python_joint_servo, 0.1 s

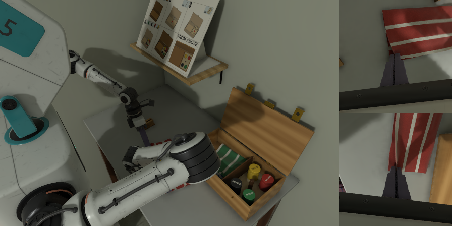R joints 110 17 -131 129 -118 64 42, 381 -111 24, 36 -8 -93, 90 -21 37, 2. L joints 98 45 -118 109 95 -50 47, 437 134 25, 5 -30 -95, -22 -93 28, 2. Torso joints 321. Base. Camera 143 -538 818, 41 65 -64, 82 -58 -5
right.servo_j([1.913, 0.296, -2.289, 2.251, -2.057, 1.122, 0.729])
right.gripper.move(0.002)
left.servo_j([1.711, 0.790, -2.058, 1.906, 1.655, -0.879, 0.820])
left.gripper.move(0.002)
torso.move(0.321)
base.move(0.000, 0.000, 0.000)

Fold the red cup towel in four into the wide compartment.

right.servo_j([1.905, 0.291, -2.290, 2.250, -2.066, 1.125, 0.737])
right.gripper.move(0.000)
left.servo_j([1.705, 0.798, -2.060, 1.911, 1.646, -0.868, 0.811])
left.gripper.move(0.000)
